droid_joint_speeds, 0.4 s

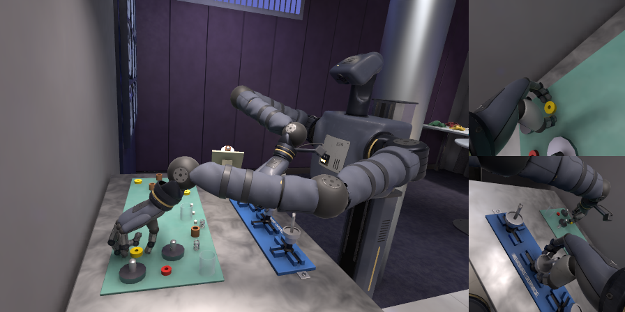R joints 110 7 -100 116 67 -72 92, 409 107 939, 0 0 -100, 91 42 0, 37, tips 15 19 124, 24 71 126, 7 72 125, -10 42 56, -22 41 51. L joints 80 17 -68 46 58 -61 21, 776 157 880, 0 0 -100, -99 13 0, 35, tips 15 -22 124, 24 -72 125, 6 -72 125, -10 -40 66, -21 -39 60. Torso joints 600. Base. Camera 777 749 1281, -35 -90 -27, -94 34 8

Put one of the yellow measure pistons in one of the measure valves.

[-0.02, 0.00, -0.02, 0.00, -0.03, 0.01, 0.01, 0.53, -0.002, -0.035, 0.003, 0.003, 0.025, 0.003, 0.000, 0.022, 0.003, 0.000, 0.000, 0.000, 0.000, 0.000, 0.000, 0.00, -0.01, 0.00, -0.02, 0.00, 0.00, -0.01, 0.75, 0.001, -0.015, 0.000, 0.000, 0.015, 0.001, 0.000, 0.016, 0.000, 0.000, 0.000, 0.000, 0.000, 0.000, 0.000, 0.000, 0.000, 0.000, 0.000]
